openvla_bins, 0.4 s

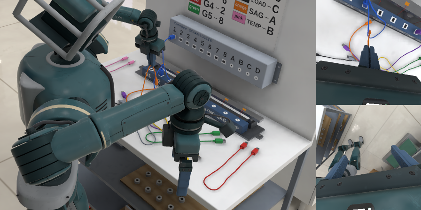R 46 141 1005, -8 82 56, 5 57 -82, 110. L -24 -170 1864, 7 69 72, 82 38 -44, 2. Base. Camera 1090, 8 -82 -56

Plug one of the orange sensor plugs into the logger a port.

128 128 128 128 128 128 255 130 138 112 122 155 151 0 128 128 128
